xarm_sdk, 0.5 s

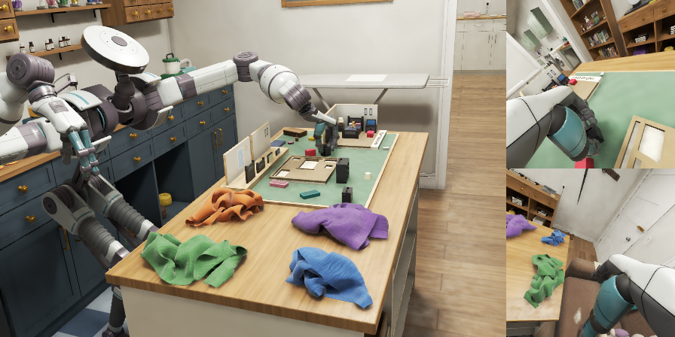R 523 -605 300, 1 1 -100, 93 -36 1, 119, tips 21 -14 152, 30 130 154, 6 130 155. L 817 405 48, 1 0 -100, -51 -86 -1, 28, tips 22 -31 154, 34 -79 155, 9 -79 155. Base. Camera 1431 -1428 670, -43 83 -34, 90 44 -7
right.set_servo_cartesian([523.2, -604.9, 300.0, 179.6, -0.5, 69.0])
right.set_gripper_position(850)
right.move_thumb(21.3, -13.6, 151.9)
right.move_index(29.9, 129.6, 153.6)
right.move_middle(5.8, 130.2, 154.5)
left.set_servo_cartesian([816.9, 405.2, 48.1, -179.4, -0.6, -30.8])
left.set_gripper_position(198)
left.move_thumb(21.5, -31.3, 153.5)
left.move_index(34.1, -79.5, 154.6)
left.move_middle(8.8, -79.3, 154.9)
base.move(0.0, 0.0, 0.0)

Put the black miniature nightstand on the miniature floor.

right.set_servo_cartesian([523.3, -604.9, 299.9, 179.6, -0.5, 69.0])
right.move_thumb(21.2, -13.5, 151.9)
left.set_servo_cartesian([815.8, 403.2, 63.7, -179.4, -0.5, -31.8])
left.set_gripper_position(73)
left.move_thumb(22.6, -47.7, 150.1)
left.move_index(32.7, -73.8, 153.3)
left.move_middle(8.9, -74.0, 152.3)
base.move(-0.1, 0.2, 0.0)
